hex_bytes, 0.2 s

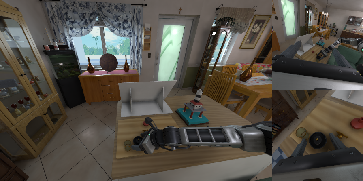R 13 459 313, -59 71 40, 57 1 82, 78. L -308 96 178, 82 7 57, 56 5 -82, 110. Base. Camera 494, 0 45 89, 100 0 0

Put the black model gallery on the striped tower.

8048028108008008004AB800800800800800800000800800800
